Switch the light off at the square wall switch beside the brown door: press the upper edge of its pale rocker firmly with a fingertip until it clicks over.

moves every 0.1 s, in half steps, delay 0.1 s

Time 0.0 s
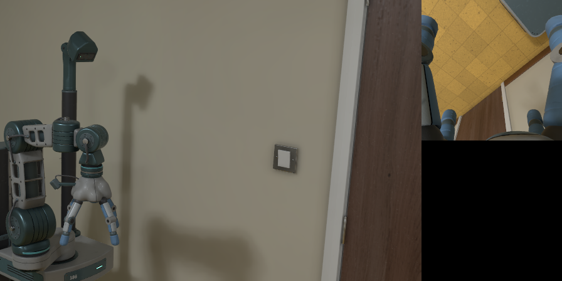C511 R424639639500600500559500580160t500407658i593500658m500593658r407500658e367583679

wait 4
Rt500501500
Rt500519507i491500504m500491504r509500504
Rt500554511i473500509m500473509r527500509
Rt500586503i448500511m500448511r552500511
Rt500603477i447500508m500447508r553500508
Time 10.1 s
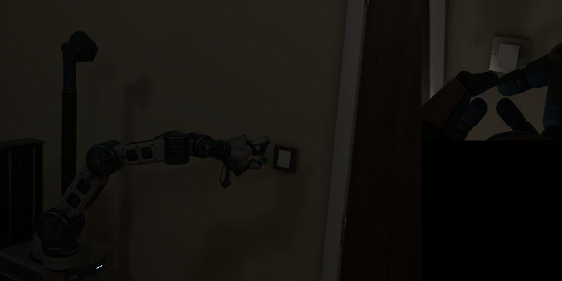C511 R546596701578524558465441572002t500500658i521500625m500521625r479500625e430593666

hold
hold
hold
hold
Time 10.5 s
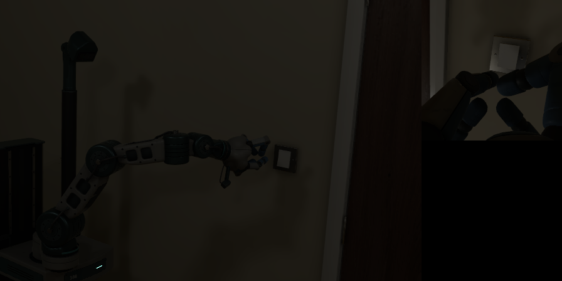C511 R546596701578524558465441572002t500500658i521500625m500521625r479500625e430593666

hold
hold
hold
hold
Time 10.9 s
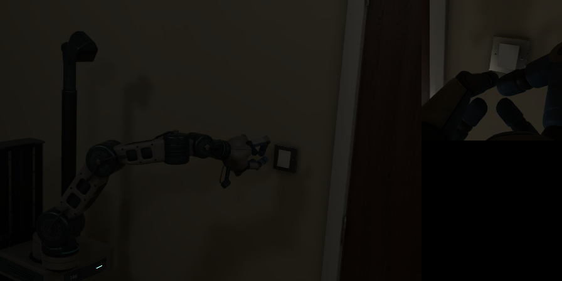C511 R546596702578524558465441572002t500500658i521500625m500521625r479500625e430593666

done
